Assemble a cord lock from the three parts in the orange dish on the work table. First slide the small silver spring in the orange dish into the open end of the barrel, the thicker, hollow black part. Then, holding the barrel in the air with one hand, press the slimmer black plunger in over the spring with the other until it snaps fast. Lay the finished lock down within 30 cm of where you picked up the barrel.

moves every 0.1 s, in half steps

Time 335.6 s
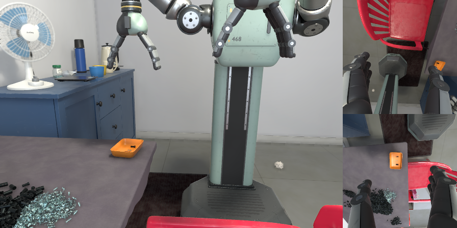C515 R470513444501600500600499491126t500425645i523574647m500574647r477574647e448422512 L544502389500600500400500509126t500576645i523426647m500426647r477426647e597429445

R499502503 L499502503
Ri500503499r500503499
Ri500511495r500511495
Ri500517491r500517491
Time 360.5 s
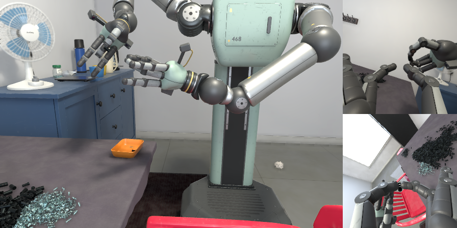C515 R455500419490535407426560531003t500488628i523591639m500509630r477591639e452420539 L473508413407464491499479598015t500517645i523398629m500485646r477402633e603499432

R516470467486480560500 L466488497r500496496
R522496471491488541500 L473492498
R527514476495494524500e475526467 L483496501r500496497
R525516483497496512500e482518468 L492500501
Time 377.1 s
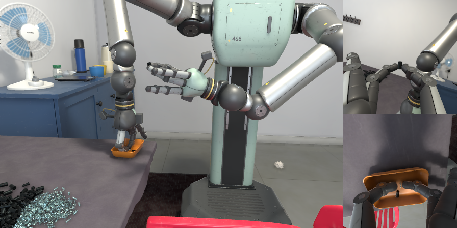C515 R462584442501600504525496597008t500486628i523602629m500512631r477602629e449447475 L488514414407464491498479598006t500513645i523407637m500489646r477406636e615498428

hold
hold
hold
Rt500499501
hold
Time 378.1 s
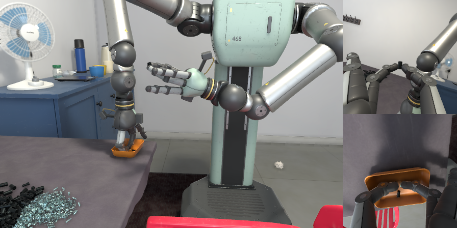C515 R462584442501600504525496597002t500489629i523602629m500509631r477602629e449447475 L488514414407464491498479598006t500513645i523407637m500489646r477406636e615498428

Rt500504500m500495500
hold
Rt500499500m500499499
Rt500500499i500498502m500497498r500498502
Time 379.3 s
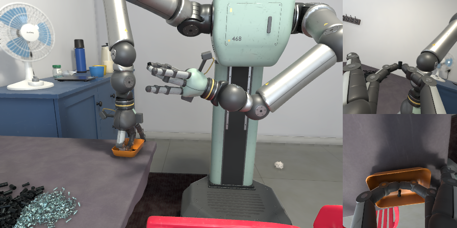C515 R462583442501600504525496597000t500491628i523590639m500506630r477590639e449446475 L487514414407464491498479598006t500513645i523407637m500489646r477406636e615498428

R494458502487488501500i500495503r500495503
R488434503477478503500
R484422503466466508500i500499500r500499500e499424579
R482418503457456512500i500499500r500499500e513412586
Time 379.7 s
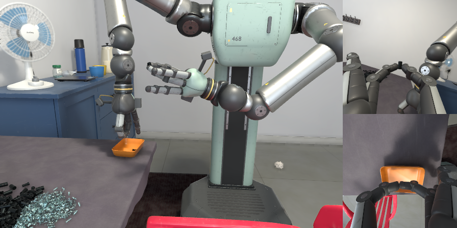C515 R460570442499599487509513599000t500491628i523586642m500506630r477586642e446435489 L487514414407464491498479598006t500513645i523407637m500489646r477406636e615498428

R479416502455452517500i500498501r500498501e509426603
R479412502451450523500e507440619
R478408499449450528500i500497502r500497502e514448616
R481404491451454532500e522456602 L496502502
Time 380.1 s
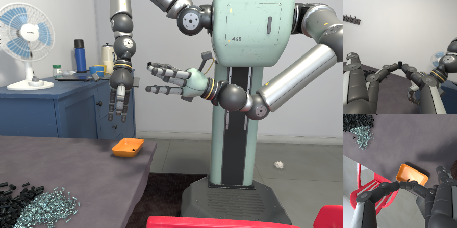C515 R456550441495588452468544584000t500491628i523584643m500506630r477584642e449422512 L488514414407464491498479598006t500513645i523407637m500489646r477406636e615499428

R487402479453458533500e523466586 L494500501
R493402468459466532500 L485496500
R496402460465472530500 L475492498
R500404459468474531500e508500570 L466490497
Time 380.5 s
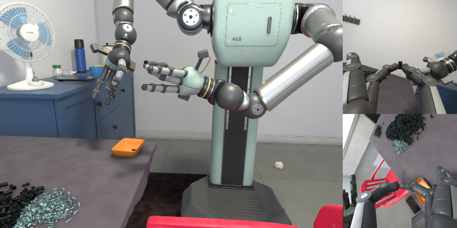C515 R455528433492567426437554556000t500491628i523582643m500506630r477582643e454416528 L484512414407464491498479598006t500513645i523407637m500489646r477406636e612499429

R500406459468478533500e502510566 L464488498
R499406457467480534500e506506545 L461488499
R501406456467482534500 L462488497500500500500
R503412457468484533500 L462488497
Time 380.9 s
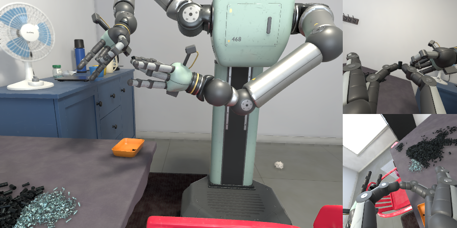C515 R455506423491545411417545532000t500491628i523582643m500506630r477582643e455418539 L476509413407464491499479598006t500513645i523407637m500489646r477406636e606499431

R507426460472488531500 L462488497
R513454464478492525500 L464488498
R519482468486496517500 L467488499
R525504472491498510500 L476492499
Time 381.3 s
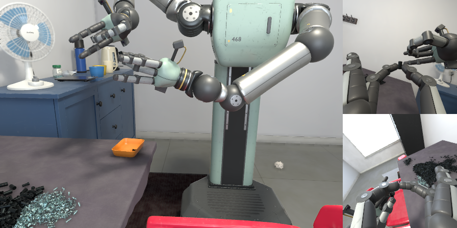C515 R457495415490528405407532520000t500490628i523582643m500506630r477582643e450423539 L468506413407464491499479598006t500513645i523407637m500489646r477406636e600499434

R526516478493498505500 L487496499
R520516485494498502500 L494500501
R512510493
hold
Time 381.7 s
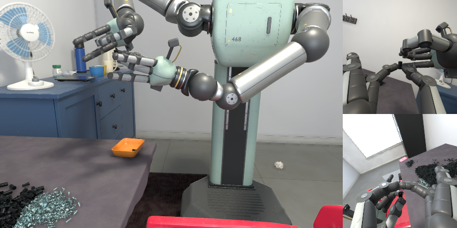C515 R461497411490525404406530517000t500490628i523582643m500506630r477582643e445430535 L466506412407464491499479598006t500513645i523407637m500489646r477406636e598499434

R503502501
hold
hold
R500506504
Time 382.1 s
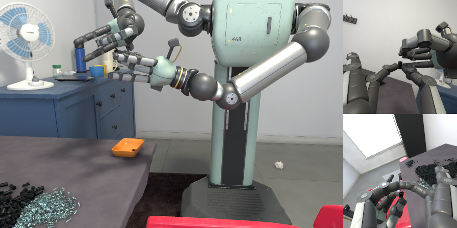C515 R462497411490525404406530517000t500490628i523582643m500506630r477582643e445430535 L466506412407464491499479598006t500513645i523407637m500489646r477406636e598499434

R502510504498500501500
R502512506
R502512506
R502512506498500501500
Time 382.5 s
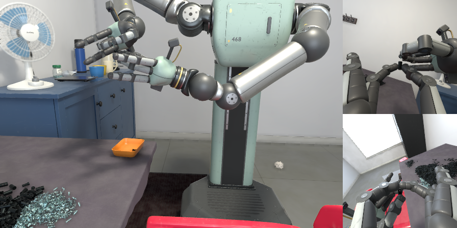C515 R462499411490524403406530517000t500490628i523582643m500506630r477582643e443433535 L466506412407464491499479598006t500513645i523407637m500489646r477406636e598499434

R502510504
R501506502
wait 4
R501502502
hold
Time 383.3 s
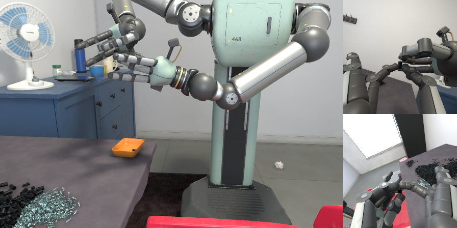C515 R462500411490523403406530517000t500490628i523582643m500506630r477582643e442434534 L466506412407464491499479598006t500513645i523407637m500489646r477406636e598499434

R503504503
hold
R501506502
R501506502
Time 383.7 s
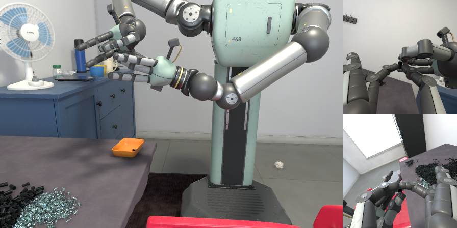C515 R463501411490523403406530517000t500490628i523582643m500506630r477582643e442435534 L466506412407464491499479598006t500513645i523407637m500489646r477406636e598499434

R501506502
hold
R501504502
hold
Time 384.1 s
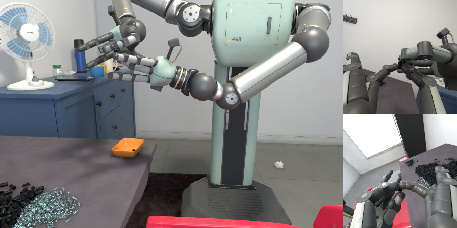C515 R463502411490523403406530517000t500490628i523582643m500506630r477582643e441436534 L466506412407464491499479598006t500513645i523407637m500489646r477406636e598499434

hold
hold
Rt500501499m500498499
Rt500501500m500499500
Rt500499500m500501500
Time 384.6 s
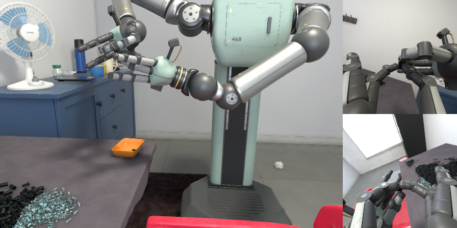C515 R463502411490523403406530517000t500490629i523582643m500506631r477582643e441436534 L466506412407464491499479598006t500513645i523407637m500489646r477406636e598499434

hold
Rt500498500m500502500
Rt500496500i500510494m500505500r500510494
Rt500497500i500513492r500513492
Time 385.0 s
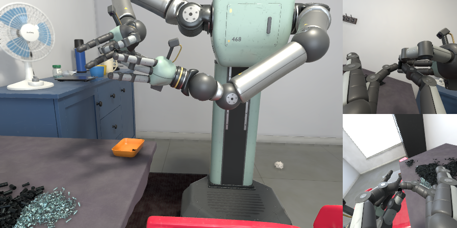C515 R463502411490523403406530517003t500488629i523587641m500509630r477587641e441436534 L466506412407464491499479598006t500513645i523407637m500489646r477406636e598499434

Ri500516489r500513492
Ri500510493r500510493
Ri500507494r500506495
Ri500505496
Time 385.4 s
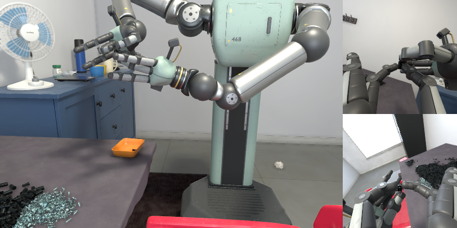C515 R463502411490523403406530517007t500487628i523599633m500511631r477598633e441436534 L466506412407464491499479598006t500513645i523407637m500489646r477406636e598499434

Rr500505496
hold
hold
R499498503
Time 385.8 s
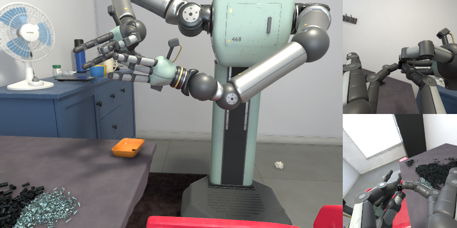C515 R463502411490523403406530517007t500487628i523602630m500511631r477601630e441436534 L466506412407464491499479598006t500513645i523407637m500489646r477406636e598499434

R496492502
R493486503501502497500
R488482507502502495500
R477478518503504486500
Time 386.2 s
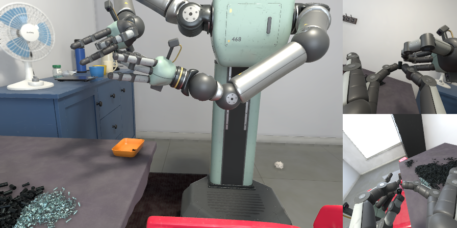C515 R461498412490525404407533518007t500487629i523602629m500511631r477601630e444431535 L466506412407464491499479598006t500513645i523407637m500489646r477406636e598499434

R469482530505508472500e546436526
R472504536510514452500e544444522
R481530536514522431500t500499500m500501500e534462514 L503502503
R489556535516532415500e520474502 L512508502
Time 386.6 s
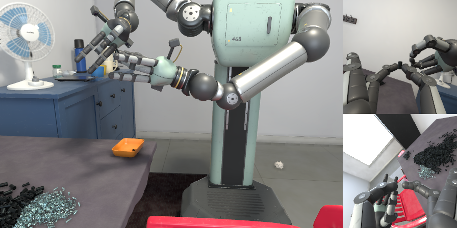C515 R455501420490537408432566534007t500486628i523602629m500512631r477601630e452421540 L467506413407464491499479598006t500513645i523407637m500489646r477406636e598499434

R495572535518542403500e511482491 L522510501
R500580535520550400500 L536516502
R500580535521554402500 L545518505
R502578534521560406500 L551520507
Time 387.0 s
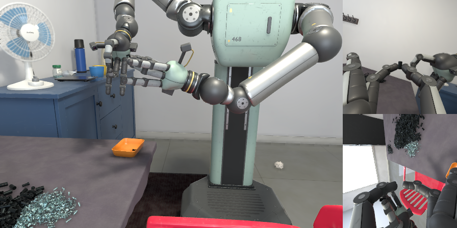C515 R455518428491557418509582556008t500486629i523602629m500512631r477601630e452420537 L475509413407464491498479598006t500513645i523407637m500489646r477406636e605499431

R500580535522566410500 L551520507
R500580535522572414500e490502467 L548520506e534496488
R499578533522576419500e487508464 L542518506e528496490
R500578530521582422500e484516463 L532516504e523498492
